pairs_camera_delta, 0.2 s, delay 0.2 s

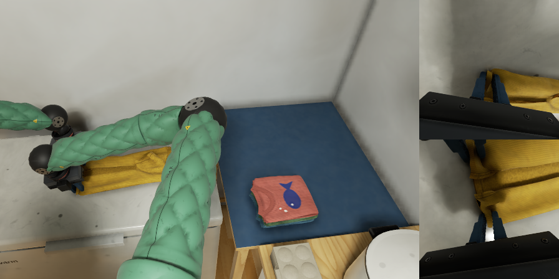R -459 170 1103, 10 54 83, 97 -24 4, 15. L -483 86 1182, 16 76 63, 97 -24 4, 16. Camera 945, 3 -69 -73

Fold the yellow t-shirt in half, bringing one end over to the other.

R: position x=+7 y=-2 z=+1 rotation rx=+0.4 ry=+1.1 rz=-1.0 grip=-10 | L: position x=+7 y=+0 z=+2 rotation rx=+0.4 ry=+1.4 rz=-1.2 grip=-11
